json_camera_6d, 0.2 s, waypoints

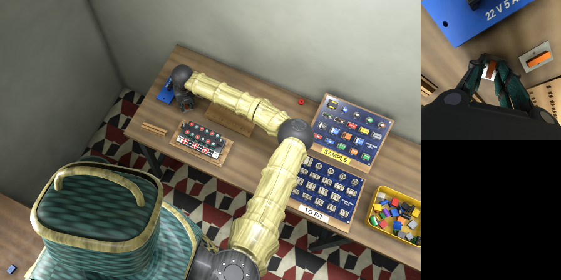R -105 -156 1601, -1 35 94, 95 -29 12, 28. Base. Camera 2269, 1 -35 -94
{"arm": {"position": [-0.105, -0.156, 1.601], "rotation": [-0.316, -0.889, 0.331, 0.949, -0.294, 0.116], "gripper": 0.028}, "base": [0.000, 0.000, 0.000]}

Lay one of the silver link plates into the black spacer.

{"arm": {"position": [-0.105, -0.156, 1.601], "rotation": [-0.316, -0.889, 0.331, 0.949, -0.294, 0.116], "gripper": 0.000}, "base": [0.000, 0.000, 0.000]}
